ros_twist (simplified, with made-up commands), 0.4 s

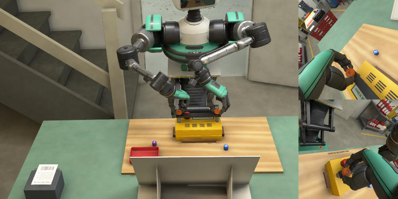R 537 -85 132, 1 3 -100, -69 72 1, 18, tips 14 31 124, 23 64 125, 5 64 125, -10 42 56, -22 42 51. L 536 84 132, 0 -1 -100, -32 -95 0, 18, tips 14 -30 124, 25 -63 125, 6 -64 125, -10 -43 56, -22 -42 51. Base. Camera 2077 -63 1151, -85 -8 -53, -6 100 -6

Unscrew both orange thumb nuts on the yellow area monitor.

right_twist: {linear: {x: 0.004, y: -0.002, z: 0.002}, angular: {x: -0.02, y: 0.01, z: -0.82}}
right_gripper: {position: 0.019}
right_thumb: {thumb_x: -0.003, thumb_y: -0.066, thumb_z: 0.025}
right_index: {index_x: 0.005, index_y: 0.034, index_z: 0.010}
right_middle: {middle_x: 0.000, middle_y: 0.035, middle_z: 0.014}
right_ring: {ring_x: 0.000, ring_y: 0.000, ring_z: 0.000}
right_little: {little_x: 0.000, little_y: 0.000, little_z: 0.000}
left_twist: {linear: {x: 0.000, y: 0.002, z: 0.003}, angular: {x: 0.00, y: -0.01, z: -0.82}}
left_gripper: {position: 0.018}
left_thumb: {thumb_x: -0.017, thumb_y: 0.069, thumb_z: 0.025}
left_index: {index_x: 0.008, index_y: -0.033, index_z: 0.011}
left_middle: {middle_x: 0.000, middle_y: -0.033, middle_z: 0.015}
left_ring: {ring_x: 0.000, ring_y: 0.000, ring_z: 0.000}
left_little: {little_x: 0.000, little_y: 0.000, little_z: 0.000}
cmd_vel: {linear: {x: 0.000, y: 0.000}, angular: {z: 0.000}}
